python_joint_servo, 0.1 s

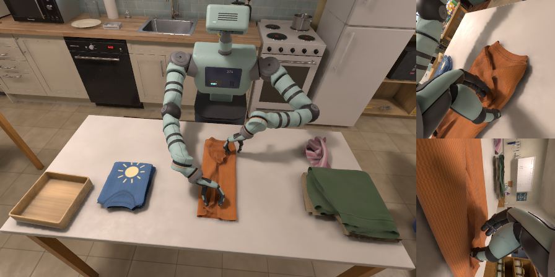R joints 77 16 -34 35 106 -54 -88, 731 -4 842, 60 19 -78, -11 98 16, 36, tips 12 15 105, 17 63 105, 3 63 105. L joints 63 52 -51 115 101 -77 -5, 454 77 853, 14 6 -99, 3 100 7, 35, tips 12 -16 104, 18 -63 105, 4 -63 105. Torso joints 188. Base. Camera 1162 -9 1610, -72 -4 -70, -8 100 2
right.servo_j([1.338, 0.282, -0.592, 0.607, 1.845, -0.951, -1.540])
right.gripper.move(0.036)
right.move_thumb(0.012, 0.015, 0.105)
right.move_index(0.017, 0.063, 0.105)
right.move_middle(0.003, 0.063, 0.105)
left.servo_j([1.091, 0.914, -0.891, 2.000, 1.765, -1.340, -0.096])
left.gripper.move(0.035)
left.move_thumb(0.012, -0.016, 0.104)
left.move_index(0.018, -0.063, 0.105)
left.move_middle(0.004, -0.063, 0.105)
torso.move(0.188)
base.move(0.000, 0.000, 0.000)

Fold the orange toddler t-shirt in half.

right.servo_j([1.338, 0.254, -0.542, 0.565, 1.896, -0.966, -1.635])
right.move_thumb(0.013, 0.015, 0.105)
right.move_index(0.017, 0.064, 0.105)
right.move_middle(0.003, 0.064, 0.105)
left.servo_j([1.127, 0.929, -0.918, 2.009, 1.774, -1.387, -0.044])
left.gripper.move(0.036)
left.move_thumb(0.012, -0.015, 0.104)
left.move_index(0.018, -0.064, 0.105)
left.move_middle(0.004, -0.064, 0.105)
